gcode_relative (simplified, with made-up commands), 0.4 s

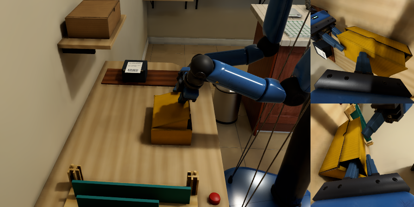R 527 -73 107, 61 76 -22, 35 -1 94, 26. L 533 21 135, 13 -46 -88, 15 88 -44, 0. Base. Camera 771 907 755, -12 -81 -57, -99 15 0

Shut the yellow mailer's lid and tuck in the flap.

T1 G91 G1 X-35.8 Y-47.6 Z17.5 A0.0 B0.0 C0.0 S25.4
T2 G91 G1 X0.0 Y-0.2 Z-1.6 A0.0 B0.0 C-0.2 S3.2
